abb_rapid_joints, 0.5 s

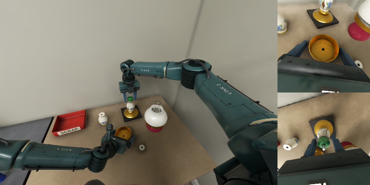R joints 93 22 -102 62 -83 82 -139, 588 -161 126, 0 -1 -100, -5 -100 1, 50. L joints 78 16 -123 108 -2 -52 -78, 437 -68 18, 63 -53 -57, -64 -77 0, 106. Torso joints 339. Base. Camera 111 -32 533, 75 -29 -59, -36 -93 0
T_ROB_R: MoveAbsJ [92.7,22.4,-101.6,61.8,-82.9,82.2,-138.5], vmax, fine, tool0;
T_ROB_R: g_MoveTo 49.8;
T_ROB_L: MoveAbsJ [77.8,15.9,-122.6,108.1,-1.6,-52.5,-77.7], vmax, fine, tool0;
T_ROB_L: g_MoveTo 106.1;
Set_torso [339.1];
Set_base [0.0,0.0,0.0];

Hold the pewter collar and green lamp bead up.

T_ROB_R: MoveAbsJ [92.7,22.4,-101.6,61.8,-82.9,82.2,-138.1], vmax, fine, tool0;
T_ROB_R: g_MoveTo 26.8;
